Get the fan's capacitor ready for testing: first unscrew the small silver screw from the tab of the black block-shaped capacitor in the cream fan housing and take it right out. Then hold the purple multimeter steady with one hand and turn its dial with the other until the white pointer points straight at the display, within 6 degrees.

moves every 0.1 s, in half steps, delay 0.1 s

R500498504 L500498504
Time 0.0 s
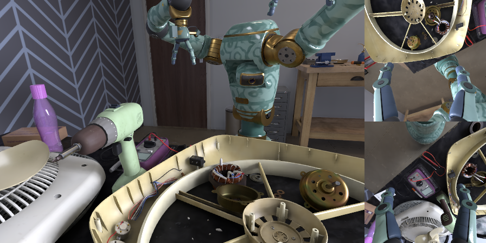C518 R498510425500600500563500423083t500451596i500549597e475478483 L549486359500600500437500577083t500550596i500451597e603467383

R500506502e494526490 L500504504e491522486
R500520502e485568479 L500520502e485558471
R500536502e483596473 L500538500e487566477
R500544502e487600473 L500544502e493554488
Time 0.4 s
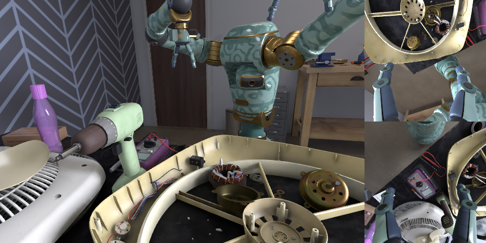C518 R498515424500600500563500423083t500450596i500549597e472490479 L549491359500600501437500577083t500550596i500451597e602476379

R500540504e491590474 L500538506e496542494
R502528504e495572478 L502526506e496532498
R502512504e499542484
Re500516494 L502500504
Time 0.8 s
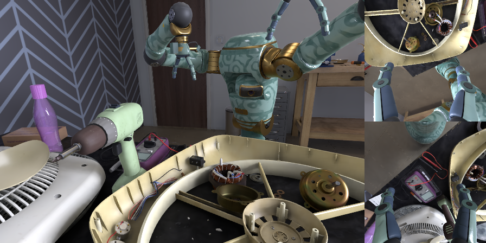C518 R498521425500600500563500423083t500450596i500549597e471505475 L549497359500600500437500577083t500550596i500451597e602484378

hold
hold
hold
R487502527500508500500t500505500i500495500e487492531 L484506509504514494500
R472506553500516500500e481480567 L469514515507528488500
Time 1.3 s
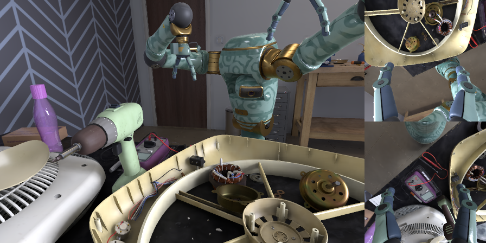C518 R498521425500600500563500422083t500451596i500549597e470505477 L549498359501600501438500578083t500550596i500451597e601483378

R461508572500520500500e480474591 L463518520509534486500
R459508578500524500500t500504500i500496500e487470603 L465518518509534484500e452488502
R460508582500526500500t500504500i500496500e497472608 L465518518507534484500e450484504
R458508582500526500500i500496500e503486604 L465516518505534484500e448486504
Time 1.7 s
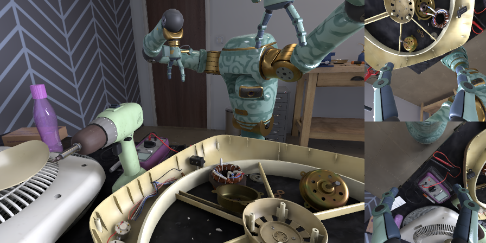C518 R489523440500600500549500413075t500457597i500543597e467498499 L541502363513599506459500591083t500550596i500451597e591480378

R456510582500526500500t500503500i500496500e504508594 L465518518505534484500e446488506
R456510580500526500500t500502500i500496500e508522588 L465518516505534484500e446488508
R458510580500526500500t500503500i500496500 L465518518503534484500e444490510
R459508576500524500500i500496500 L465518518501534484500e445492512
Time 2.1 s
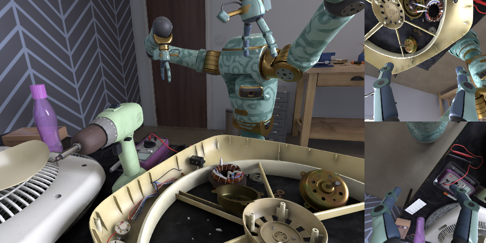C518 R479525458500600500531500405066t500461597i500538597e469502520 L533506366527596504485500599083t500550596i500451597e580477380

R465508568500520500500t500503500i500496500 L465518518499532482500e443496513
R474506553500516500500t500503500i500496500 L467518516499532482500e443498515
R487502529500510500500t500498500i500496500 L467518516499534482500e445498516
Ri500496500 L467518516497534484500e445500518
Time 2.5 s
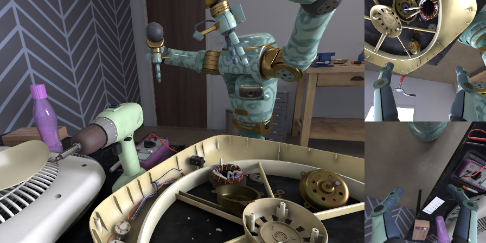C518 R472527471500600500517500401059t500464597i500534597e473505531 L525510370540591496510500599083t500550596i500451597e569476383

R502498500i500496500 L467518516495534484500
Ri500496500 L467518517495534484500
Ri500496500 L467518517495532484500
Ri500495500 L467518517493532484500
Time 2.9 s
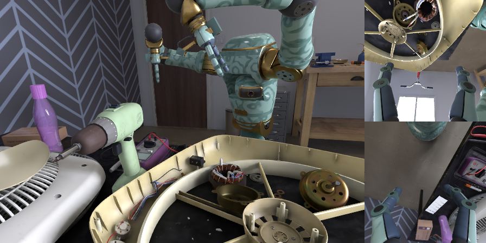C518 R472527472500600500516500401058t500461597i500529597e473505531 L517514373549585481536500593083t500550596i500451597e558477387

Ri500495500 L469518517491534484500
Ri500495500 L469518517491534484500
Ri500495500 L469518515489534486500
Ri500495500 L469520515489534486500
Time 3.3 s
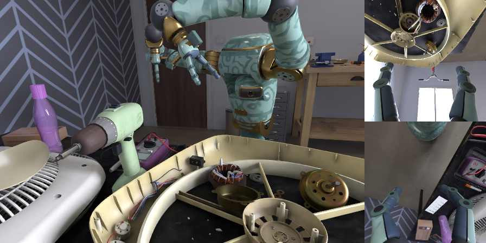C518 R472527472500600500516500401053t500461597i500524597e473505531 L509518376552577463558500581083t500550596i500451597e550479392

Ri500495500 L469520517489534486500
Ri500495500 L469518517487532489500
Ri500494500 L469518515486532491500e467504529
Ri500494500 L469518515486534491500
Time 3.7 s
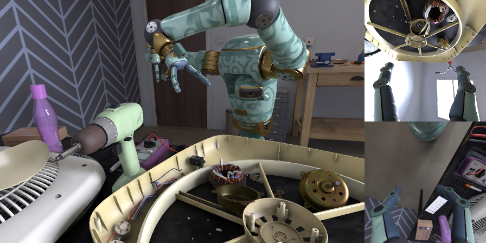C518 R472527472500600500516500401047t500461597i500519597e473505531 L501523379547568444577500564083t500550596i500451597e543481397

Ri500494500 L469518517486534491500
Ri500494500 L469518515486534491500
Ri500494500 L469518515484534493500
Ri500494500 L471520515484534495500
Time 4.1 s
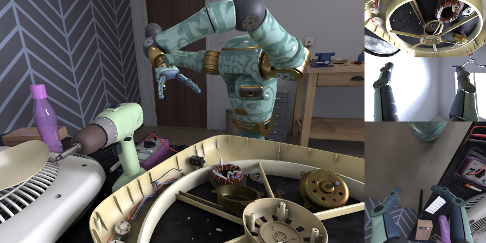C518 R472527472500600500516500401041t500461597i500512597e473505531 L493527383534557426591500542083t500550596i500451597e537482403

Rt500511500i500493497 L471518515484534495500
Rt500526497i500477486 L471518515484534497500
Rt500509500i500499500 L471518515484534497500
Rt500504500 L471518515482532499500
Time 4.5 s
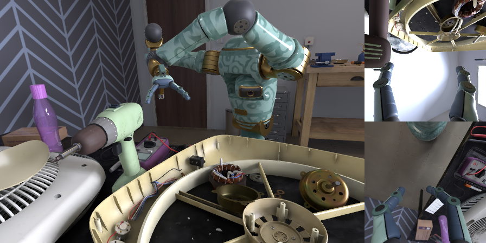C518 R472527472500600500516500401011t500476596i500498592e473505531 L486531386515546412599500517083t500550596i500451597e534484407

Rt500504500i500510506 L471520515482532501500
Rt500505500 L471520513482534501500
Rt500505500 L472522509482534501500e488524499
Rt500505500 L472526505484532503500e488534491
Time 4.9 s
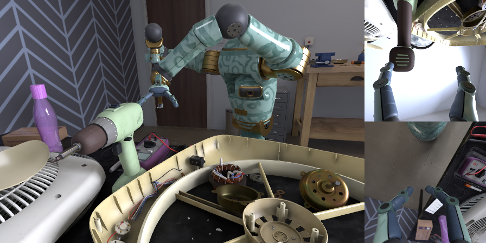C518 R472527472500600500516500401015t500480596i500506596e473505531 L478535389492533406600500491083t500550596i500451597e531487409

Rt500505500 L469542489490522502500e483552485
Rt500505500 L467556473494512500500e483570479
Rt500505500 L476558463e487574477
Rt500505500 L490550462
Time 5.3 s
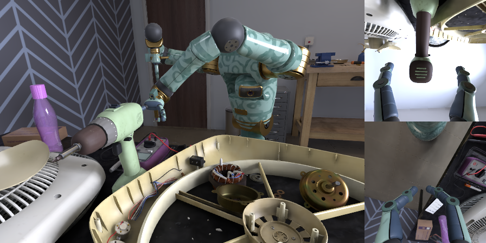C518 R472527472500600500516500401010t500485596i500506597e473505531 L470546385478526406597499477083t500550596i500451597e528500405

Rt500505500 L499528476
Rt500505500
Rt500510495i500486492
Rt500521487i500472478 L502498500
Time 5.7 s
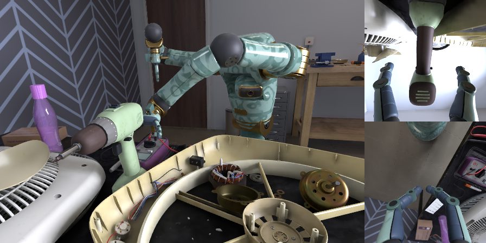C518 R472527472500600500516500401004t500491596i500506596e473505531 L469551381478526406597499477083t500550596i500451597e528503404

Rt500500501i500502501
hold
Ri500507503 L504498500
R504498500i500504501
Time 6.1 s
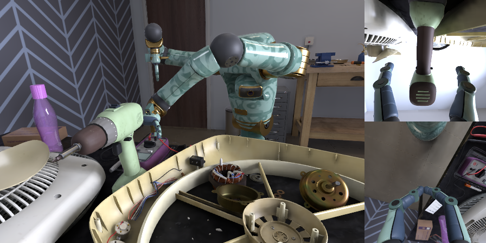C518 R472527472500600500516500401000t500493596i500504596e473505531 L469551381478526406597499477083t500550596i500451597e528503404

R506498500i500501501
hold
hold
hold
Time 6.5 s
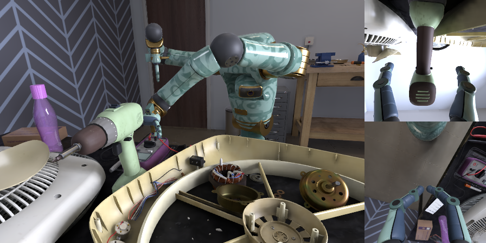C518 R472527472500600500516500401002t500493597i500506597e473505531 L469551381478526406597500477083t500550596i500451597e528503404

hold
Re498502498 L495500472500502502500t500491500i500512500e505520484
L488504445t500488500e509532474
L485508431t500489500i500511500
R502496500 L483506429500502500500t500490501i500514501
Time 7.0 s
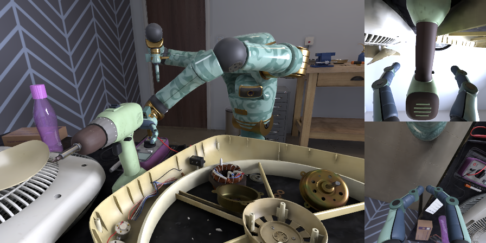C518 R472527471500600500516500401002t500493597i500506597e473506531 L466552371477526406597500476066t500539597i500462597e529507400

L487504437t500501500i500502500
L492504450t500501499
L494502464498502500500t500501499i500496499
L497500474t500488500i500519498
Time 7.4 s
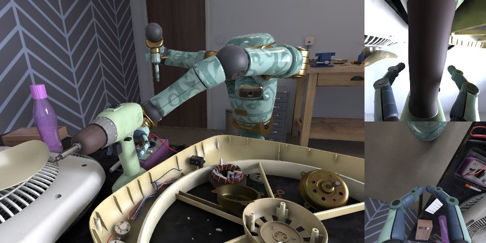C518 R472527472500600500516500401002t500493597i500506597e473506531 L463553360476526406597500475062t500538596i500465597e530511398

L499500486t500499500i500499499
hold
L504498500
Li500494500
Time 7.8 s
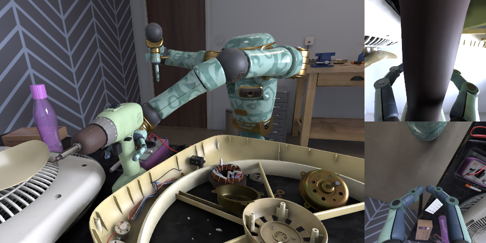C518 R472527472500600500516500401002t500493597i500506597e473506531 L463554358476525406597500475059t500536597i500466597e530512398

hold
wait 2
L506496502
hold
hold
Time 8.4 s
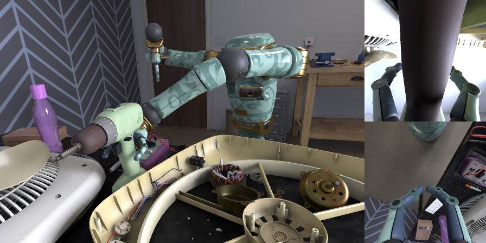C518 R472527472500600500516500401002t500493597i500506597e473506531 L463553358476525406597500475062t500536596i500464597e530512398

hold
Lt500494500i500505500
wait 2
Li500505500
Li500505500
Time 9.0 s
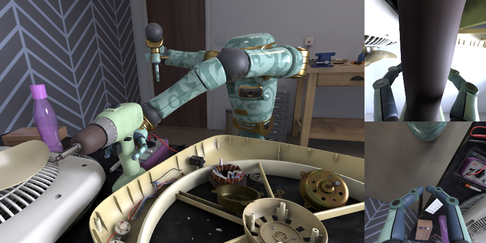C518 R472527472500600500516500401002t500493597i500506597e473506531 L463553358476525406597500475051t500531596i500469597e530512398

Lt500504500
Li500505500
Lt500504500i500505500
Li500505500
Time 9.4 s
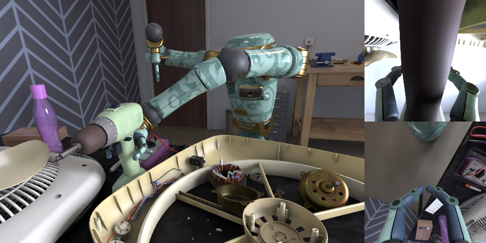C518 R472527472500600500516500401002t500493597i500506597e473506531 L463553358476525406597500475049t500534596i500474597e530512398

Li500505500
Li500505500
Li500505500
Li500505500
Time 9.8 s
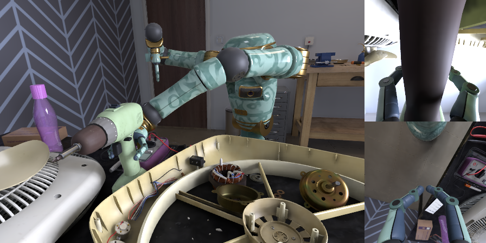C518 R472527472500600500516500401002t500493597i500506597e473506531 L463553358476525406597500475045t500535597i500479597e530512398

Li500505500
Li500505500
Li500505500
Li500505500
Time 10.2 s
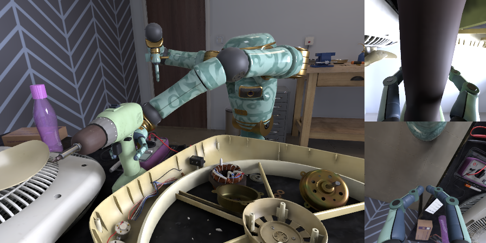C518 R472527472500600500516500401002t500493597i500506597e473506531 L463553358476525406597500475039t500535597i500485597e530512398

Li500506500
Li500506500
Li500506500
Li500506500
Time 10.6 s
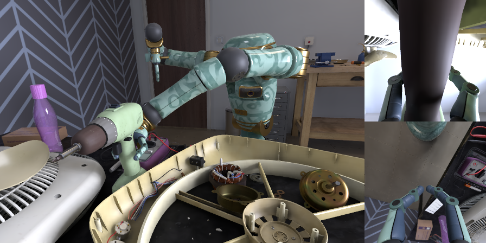C518 R472527472500600500516500401002t500493597i500506597e473506531 L463553358476525406597500475034t500535597i500490598e530512398

Lt500492500i500508497
Lt500477497i500524485
Lt500464488i500535465
Lt500462479i500536451
Lt500474484i500529461
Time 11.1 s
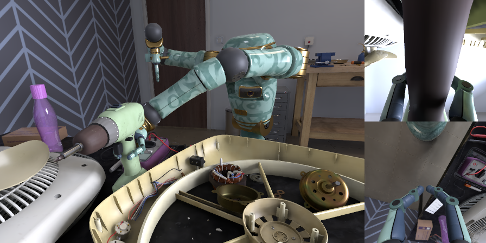C518 R472527471500600500516500401002t500493597i500506597e473506531 L463553358476525406597500475000t500513593i500504590e530512398

Lt500476485i500530465
Lt500477486
hold
Lt500475483i500531460
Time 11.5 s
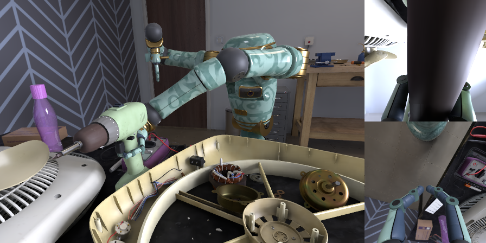C518 R472527472500600500516500401002t500493597i500506597e473506531 L463554358476525406597500475000t500511592i500506590e530512398

Li500531458
Lt500474482
Lt500474481i500531457
hold
Li500531456
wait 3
L506484502
L506468502
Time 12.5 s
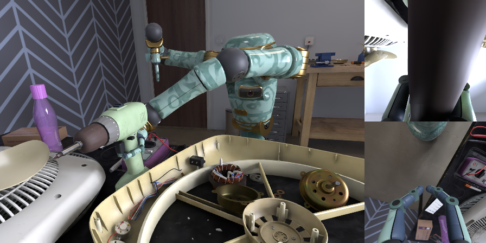C518 R472527471500600500516500401002t500493597i500506597e473506531 L463553358476526406597500475000t500512593i500506591e530511398

L504446500500500502500
L504434500
L504422502
L504420504
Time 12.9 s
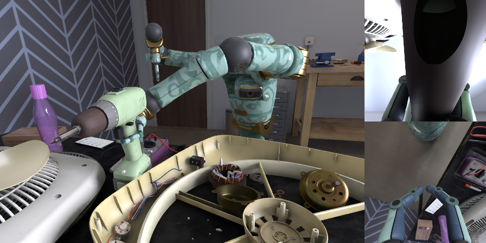C518 R472527472500600500516500401002t500493597i500506597e473506531 L463541358475525406597501475000t500512593i500506591e532503397

L508420504
L514426507
L525434517502498500500
L537444526506496498500
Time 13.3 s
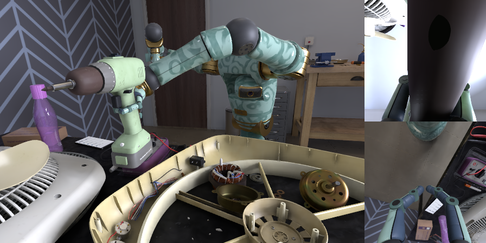C518 R472527471500600500516500401002t500493597i500506597e473506531 L466526360476525406597500475000t500512593i500507591e536493396

L546458534510492498500
L548470536512486497500
L535482526518480497500
L521490517524476497500
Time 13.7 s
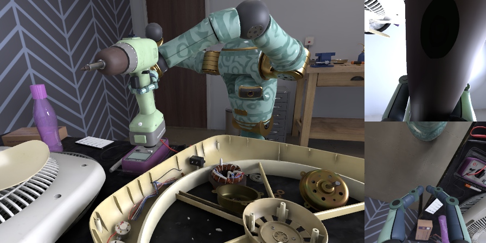C518 R472527472500600500516500401002t500493597i500506597e473506531 L474520366486534407599501485000t500512593i500507591e540486396

L511494514526474497500i500530455
L511494514524474499500
L513492513524474501500
L513492511526474501500
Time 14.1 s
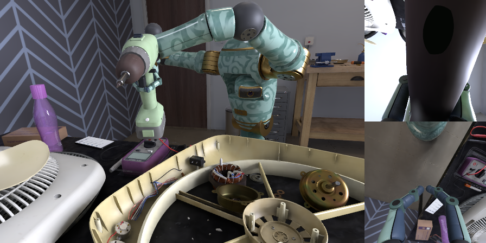C518 R472527472500600500516500401002t500493597i500506597e473506531 L476521369504550414600501505000t500512593i500507591e537487398

L513492511526474501500
L513492511524474503500
L513490513524474505500
L513490513524474507500
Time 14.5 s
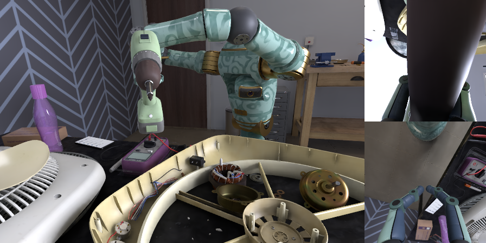C518 R472527472500600500516500401002t500493597i500506597e473506531 L478521371519565427597500525000t500512593i500507591e535489400

L515490511522474507500
L515492511522474507500
L515492511522474509500
L515492513523474511500
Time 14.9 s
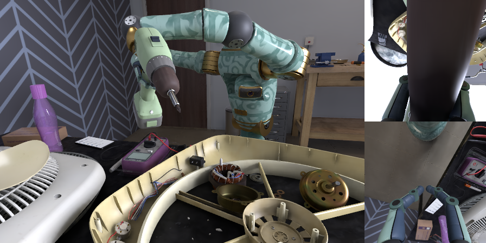C518 R472527472500600500516500401002t500493597i500506597e473506531 L480521374527578443590500544000t500512593i500507591e533491402

L515490513523474513500
R506498496498500500500 L515490511521474513500
R511498473488502499500 L517490511521474513500i500530454
R516496449476504497500 L517492511521474515500
